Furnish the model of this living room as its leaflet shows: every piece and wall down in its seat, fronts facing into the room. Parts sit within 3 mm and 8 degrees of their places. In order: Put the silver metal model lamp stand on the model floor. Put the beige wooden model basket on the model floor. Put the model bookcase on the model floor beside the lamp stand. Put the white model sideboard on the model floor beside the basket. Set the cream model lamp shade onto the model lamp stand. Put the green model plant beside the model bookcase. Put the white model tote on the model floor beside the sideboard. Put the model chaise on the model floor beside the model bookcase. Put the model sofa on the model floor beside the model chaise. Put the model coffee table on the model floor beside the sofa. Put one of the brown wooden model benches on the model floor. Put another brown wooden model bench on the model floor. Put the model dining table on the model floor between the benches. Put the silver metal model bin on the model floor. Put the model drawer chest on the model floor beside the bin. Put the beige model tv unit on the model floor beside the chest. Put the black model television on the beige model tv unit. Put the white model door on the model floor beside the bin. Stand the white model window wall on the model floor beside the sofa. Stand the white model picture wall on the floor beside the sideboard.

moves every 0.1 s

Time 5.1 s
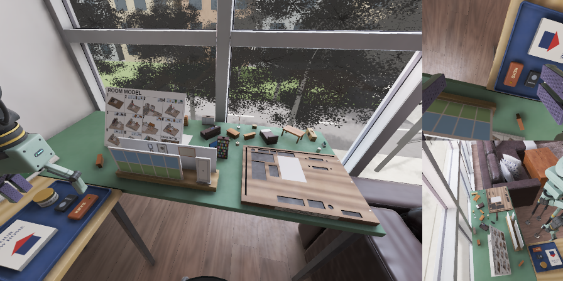C537 R409578308500600500400500493120e420544223 E496537

hold
R505499501500502500500
R513497504500504500500e497503504
R526497507500508500500e495505508
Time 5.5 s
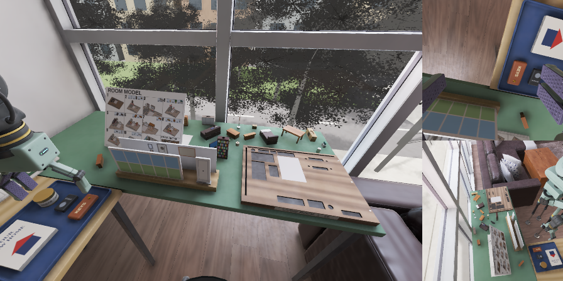C537 R412577309500600500400500497120e419544223 E496537

R539498511500513500500e496502511
R551499514500517500500e497498515
R559500516500520500500e497495521
R565501518500522500500e496494528
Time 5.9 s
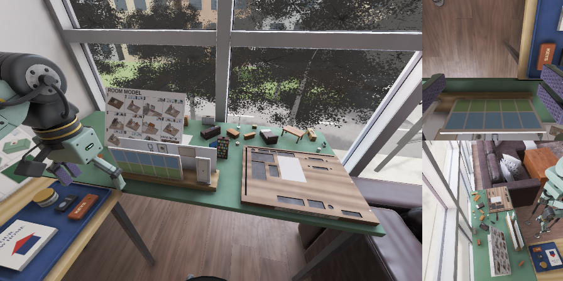C537 R434577315499600500402499522120e418544229 E496537

R567502519500522499500e497493534
R567502519500522499500e495499543
R568502518500522499500e497499550
R569502519500523499500e499501558
